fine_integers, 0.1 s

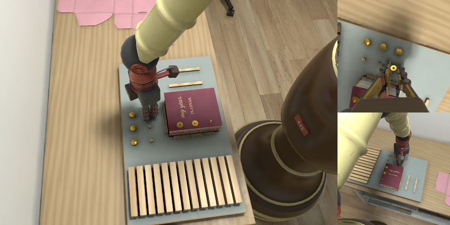R 613 -187 809, 0 0 -100, 15 -99 0, 16. Base. Camera 670 167 1555, -14 -40 -91, -95 30 1
61255,-18693,80939,-31294,-2393,36,1551,0,0,0

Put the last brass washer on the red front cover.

61305,-18703,82133,-31294,-2393,35,970,-4,0,1
